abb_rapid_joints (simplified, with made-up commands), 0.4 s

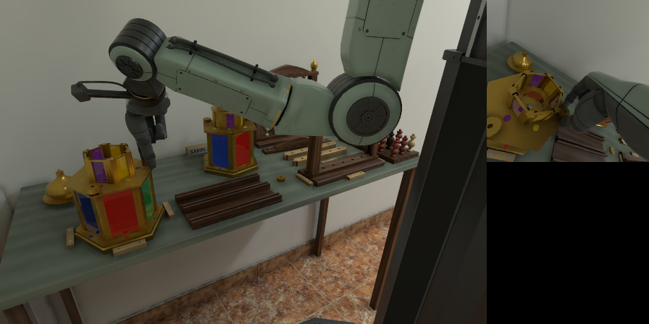R joints -4 -4 114 -35 -93 59, 498 -79 155, 0 -2 -100, 46 -89 2, 8, tips 13 38 149, 26 75 150, 8 54 83, -13 49 74. Torso joints 753. Base. Camera 201 469 423, 14 -89 -43, -99 -15 -1
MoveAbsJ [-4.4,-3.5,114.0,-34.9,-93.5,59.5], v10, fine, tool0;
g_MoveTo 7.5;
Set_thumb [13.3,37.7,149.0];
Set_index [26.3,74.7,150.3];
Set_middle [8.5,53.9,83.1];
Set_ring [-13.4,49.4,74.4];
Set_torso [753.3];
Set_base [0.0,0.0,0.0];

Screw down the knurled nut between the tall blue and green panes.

MoveAbsJ [-4.5,-3.4,113.9,-34.9,-93.5,59.5], v10, fine, tool0;
g_MoveTo 12.5;
Set_thumb [20.0,33.0,148.9];
Set_index [20.8,79.5,150.1];
Set_middle [8.5,53.8,82.3];
Set_ring [-13.5,49.3,74.5];
